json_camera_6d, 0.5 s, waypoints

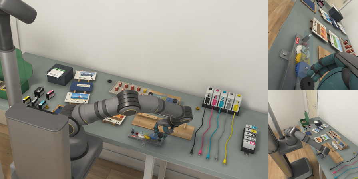R 131 223 1665, -6 82 56, -69 -44 57, 29, tips 13 19 105, 20 60 105, 6 60 105. Base. Camera 1166, 7 -82 -56
{"arm": {"position": [0.131, 0.223, 1.665], "rotation": [-0.718, 0.353, -0.600, -0.693, -0.442, 0.570], "gripper": 0.029, "thumb": [0.013, 0.019, 0.105], "index": [0.020, 0.060, 0.105], "middle": [0.006, 0.060, 0.105]}, "base": [0.000, 0.000, 0.000]}

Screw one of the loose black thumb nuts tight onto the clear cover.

{"arm": {"position": [0.130, 0.222, 1.665], "rotation": [-0.523, 0.450, -0.724, -0.850, -0.341, 0.402], "gripper": 0.028, "thumb": [0.013, 0.019, 0.105], "index": [0.020, 0.060, 0.105], "middle": [0.006, 0.060, 0.105]}, "base": [0.000, 0.000, 0.000]}
